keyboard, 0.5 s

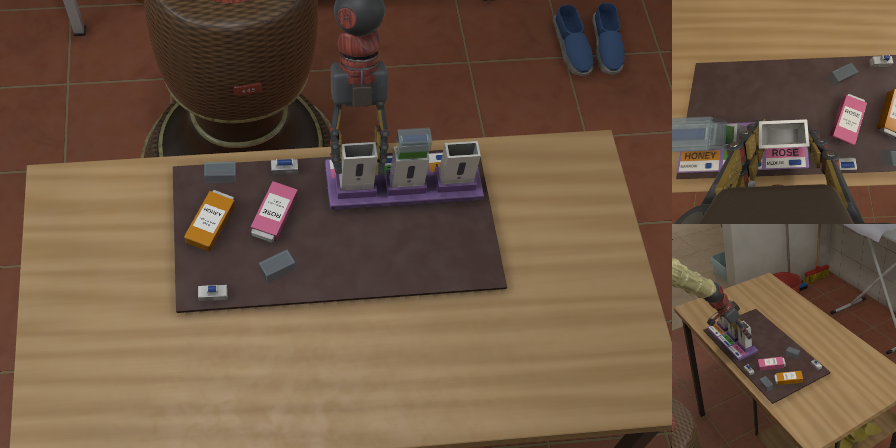R 97 1507 1015, 4 89 -45, -99 -1 -10, 58. Camera 2442, 3 86 51, 100 -4 0

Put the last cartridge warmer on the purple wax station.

> f11 x9
